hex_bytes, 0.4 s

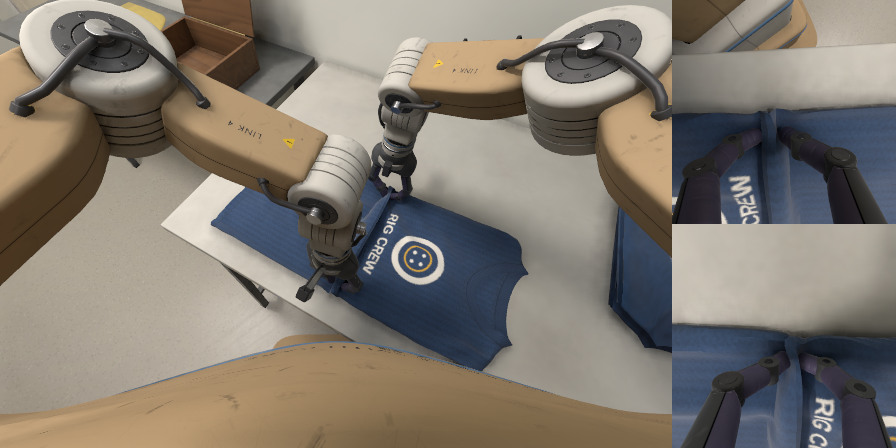R 116 539 391, 0 100 1, 87 0 -50, 3, tips 0 -1 144, 0 19 145. L -6 538 180, 0 100 0, -87 0 50, 15, tips 0 3 146, 0 -29 146. Base. Head 0 60. Camera 556, 0 87 49, 100 0 0

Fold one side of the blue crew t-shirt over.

800800800800800800FFF80080C7FA8008008008007FB7FF800800800FFF8006E8734800A16718800800800800800
